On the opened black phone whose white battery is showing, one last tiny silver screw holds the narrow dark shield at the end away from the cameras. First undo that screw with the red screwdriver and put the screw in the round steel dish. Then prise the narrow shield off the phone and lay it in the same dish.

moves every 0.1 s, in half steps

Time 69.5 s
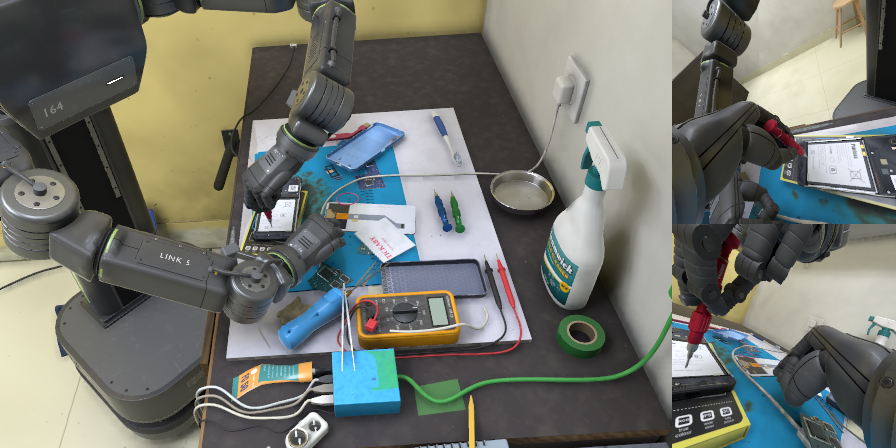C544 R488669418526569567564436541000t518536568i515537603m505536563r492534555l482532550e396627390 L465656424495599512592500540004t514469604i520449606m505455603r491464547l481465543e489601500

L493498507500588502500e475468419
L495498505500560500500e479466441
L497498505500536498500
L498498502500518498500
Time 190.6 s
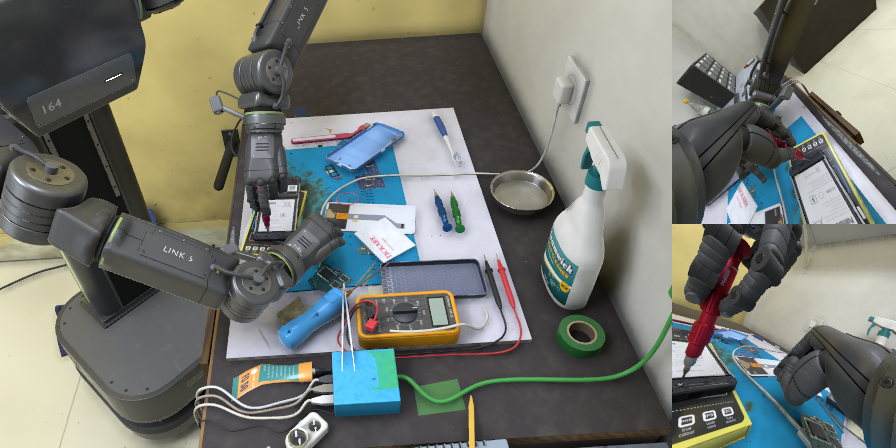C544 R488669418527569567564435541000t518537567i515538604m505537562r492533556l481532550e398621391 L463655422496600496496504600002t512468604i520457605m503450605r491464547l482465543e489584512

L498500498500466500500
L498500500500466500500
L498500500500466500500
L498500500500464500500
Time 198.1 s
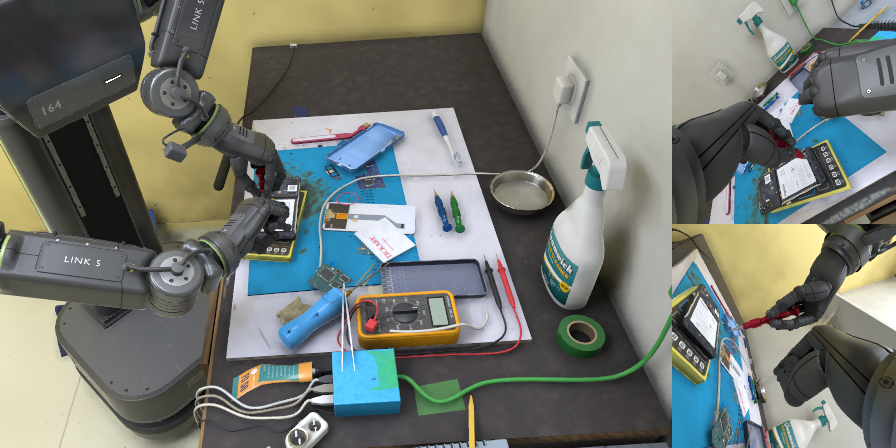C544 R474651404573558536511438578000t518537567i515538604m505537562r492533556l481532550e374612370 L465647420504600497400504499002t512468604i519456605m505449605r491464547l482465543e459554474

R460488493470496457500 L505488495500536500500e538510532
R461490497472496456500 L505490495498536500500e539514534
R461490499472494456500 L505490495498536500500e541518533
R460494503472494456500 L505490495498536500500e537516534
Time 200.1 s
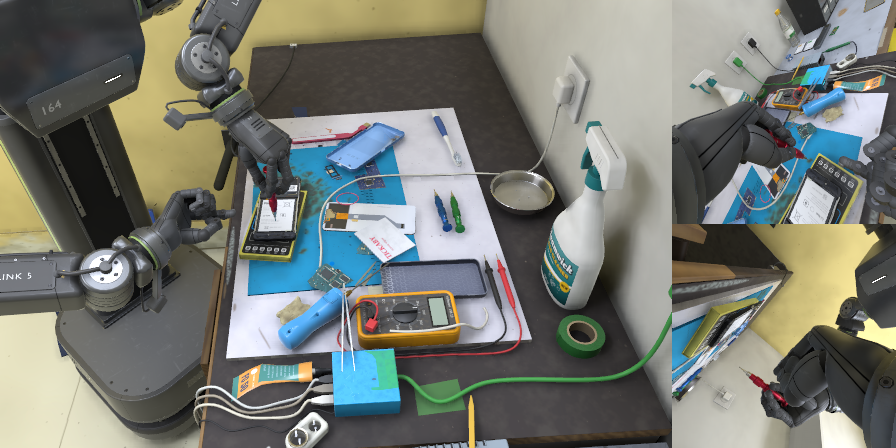C544 R452650412597500525475500597000t518537567i515538604m505537562r492533556l481532550e346626366 L468642416501600495416503555003t512468604i519456605m505449605r491464547l482465543e476562491

hold
hold
Lm499513494
R501500504
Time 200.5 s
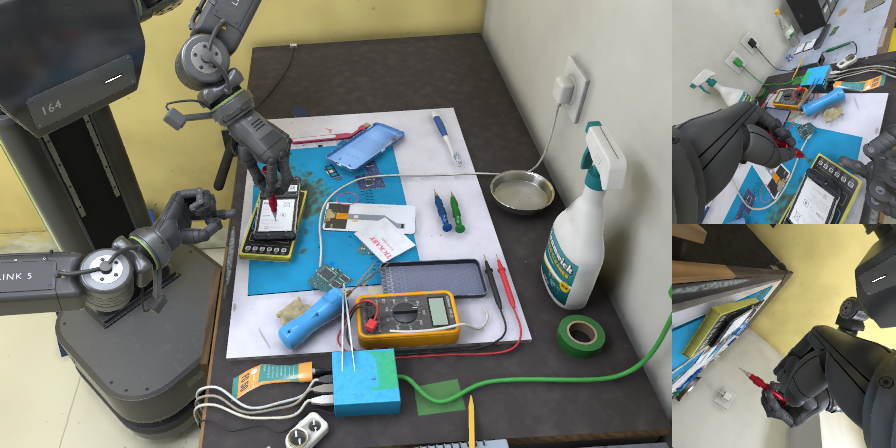C544 R452650412597500525475500597000t518537567i515538604m505537562r492533556l481532550e346626366 L468642416501600495416503555003t512468604i519457605m505449605r491464547l482465543e476562491

R503500504
Lm499514492
hold
hold
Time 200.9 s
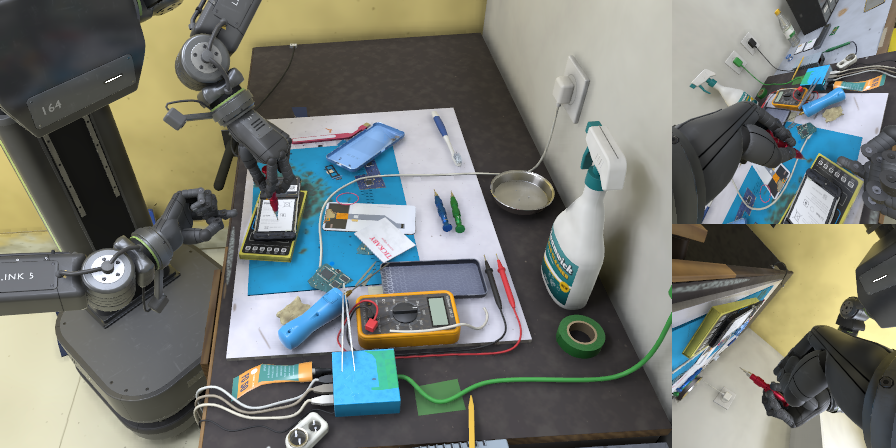C544 R453650412597500525475500597000t518537567i515538604m505537562r492533556l481532550e347626366 L468642416501600495416503555002t512468604i519457605m502450604r491464547l482465543e476562491

hold
Rt500500502i499504502m500500501
Rt499499513i498516504m499501510
Rt497485531i499532504m499512529
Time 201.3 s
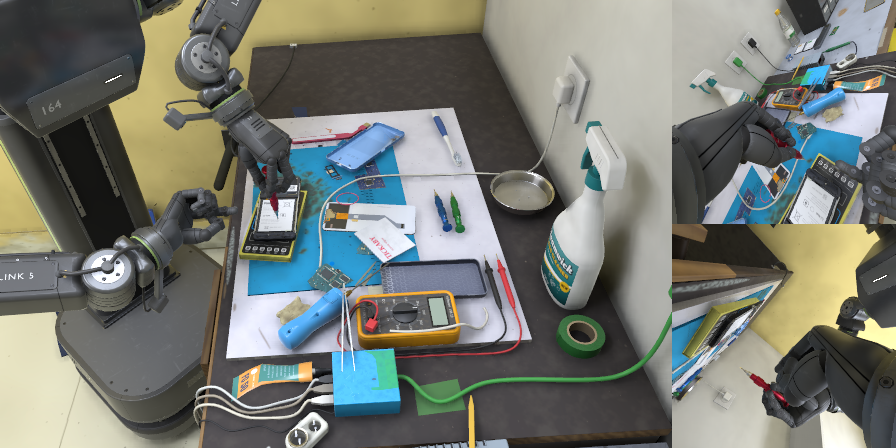C544 R453650412597500525475500597000t517537575i513547607m505537568r492533556l481532550e347626366 L468642416501600495416503555002t513468604i519457605m502451604r491464547l482465543e476562491

Rt496462535i502541501m499537540
Rt496457523i506534497m500549532l501500500
Rt498465507i505522496m501542515
Rt499482498i504512497m501523502
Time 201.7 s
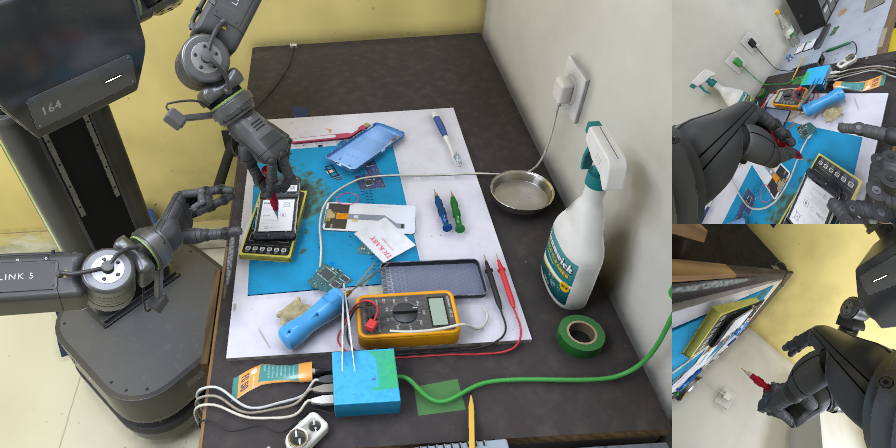C544 R453650412597500525475500597078t513494604i518585606m505585606r492533556l482532550e347626366 L468642416501600495416503555002t513468604i519457605m502451604r491464547l482465543e476562491

Rm501509499
Lt497486494m502513494
R500498502t500508501i501494501m500495500
R505498503t500511501i500488501m500489500
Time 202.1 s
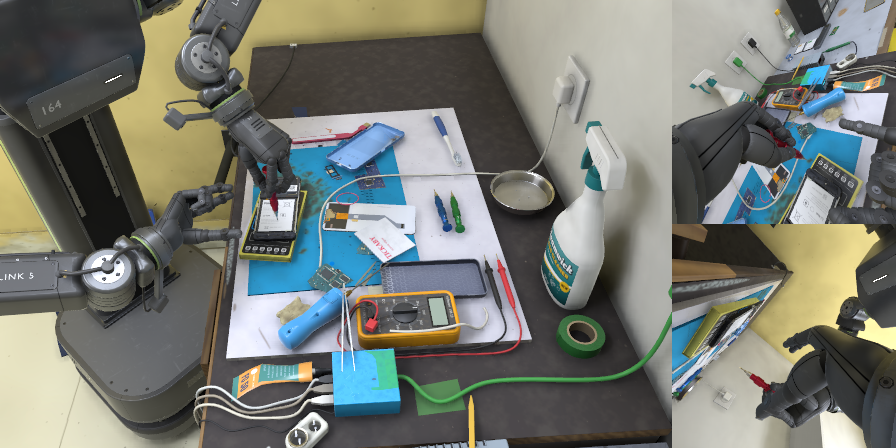C544 R453650412597500525475500597080t513494604i520585605m505587605r492533556l482532550e347626366 L468642416501600495416503555002t512468604i519457605m502450605r491464547l482465543e476562491

R511498504502500498500t500512501i500488501m500488500
R518498507504500497500t500512500i500489500m500488500
R524500508505500495500t500512500i500489500m500488500
R526500509t500512500i500489500m500488500
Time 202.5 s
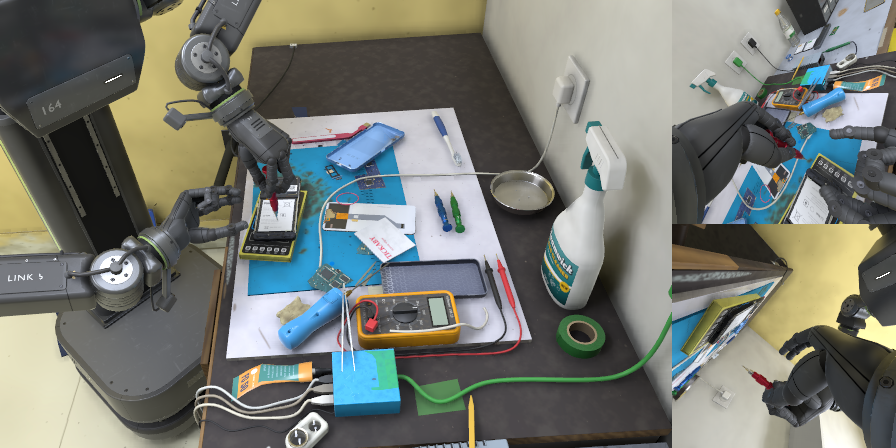C544 R456650413597498526474498597050t513508605i520570606m505571605r492533556l482532550e349627367 L468642416501600495416503555002t512468604i519457605m503450605r491464547l482465543e476562491

R528498509505500495500t500513500i500489500m500488500
R528498509t500501500i500498500m500497500
R528498509505500495500t500506499i500497499m500497499r500501499l500500499
R528500509t500501500i500496500m500496500r500501500l500501500
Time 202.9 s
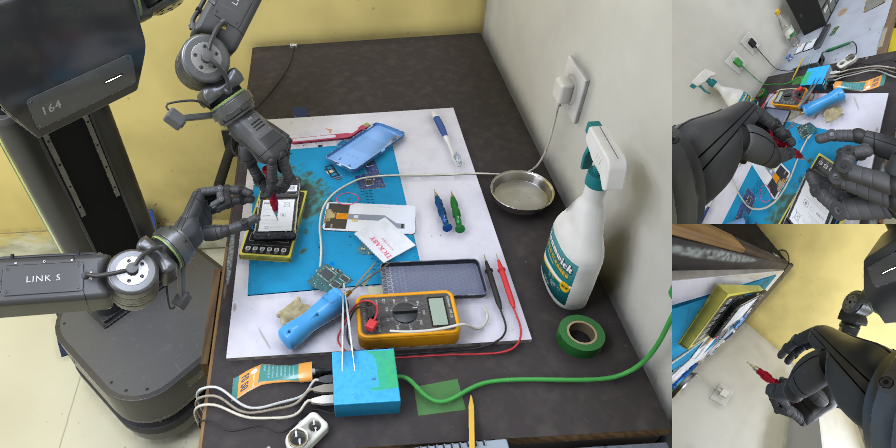C544 R461650414597495526474496597035t513516604i520564605m505564605r492534555l482533550e354629368 L468642416501600495416503555002t512468604i519457605m503450605r491464547l482465543e476562491

R528500509505500495500t500504500i500495500
R528498509t500503500i500496500m500496500
R526498509505500495500t500507499i500497499m500497499 Lt496487494i500503498m502513494
R524498508t500501500i500499500m500499500l500499500
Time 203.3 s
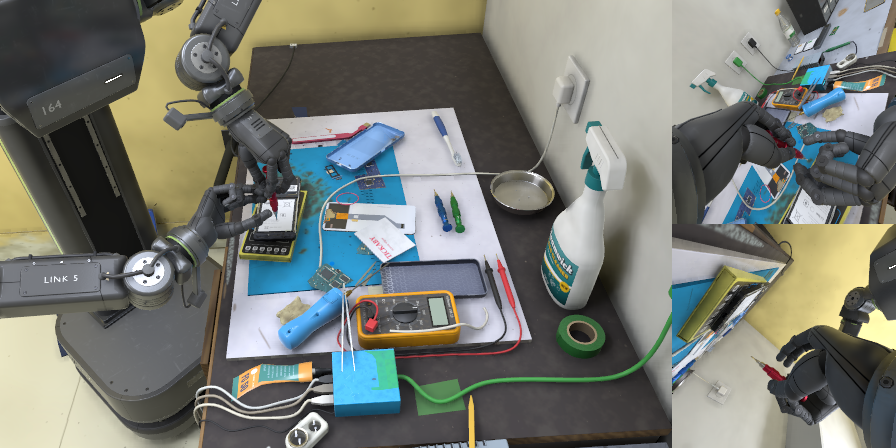C544 R465650415596492526474495596025t513521604i520558605m505559605r492534555l482533550e358632370 L468642416501600495416503555002t511468604i519457604m504450605r491464547l482465543e476562491

R518500507t500503500i500498500m500498500
R513500504502502498500t500508498i500495499m500495499r500500498l500500498 Lt498485494i499500500m500512494
Rt500499500i501500500m501500500r500499500l501500500
Ri500502500m500502500 Lt501485495i500499501
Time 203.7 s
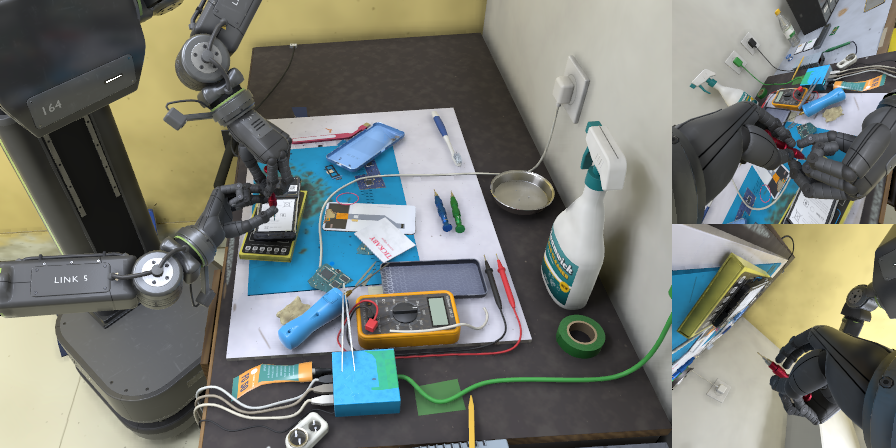C544 R467650415596491525474494596020t513524604i520556605m505556605r492534555l482533549e360633371 L468642416501600495416503555003t509469604i519458604m506449605r491464547l482465543e476562491

R500498502i500503501m500503501l500500501
hold
hold
hold
Rt500505500i500495500m500495500 Lt502485495
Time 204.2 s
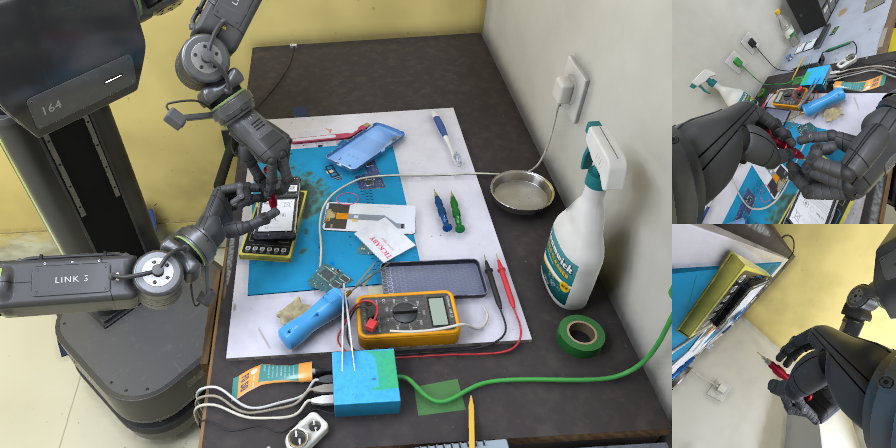C544 R468650416596491525475494597026t513520604i520559605m505559605r492533555l482533550e361633372 L468642416501600495416503555003t510468604i519458604m506449605r491464547l482465543e476562491

Ri500494500
Ri500494500m500495500
Rt500504500i500494500m500495500
Rt500503500i500494500m500495500 Lt502485494i500501499m498514493
